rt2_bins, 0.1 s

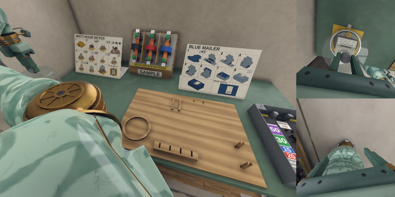R 167 -253 440, -1 0 -100, -63 -78 0, 110. L -110 777 1099, 0 1 -100, 69 -72 0, 31. Base. Head 58 44. Camera 112 71 1369, 38 61 -69, 85 -52 0

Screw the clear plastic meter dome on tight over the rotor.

0 128 128 128 128 128 128 0 128 128 119 128 128 128 207 128 128 128 128 128
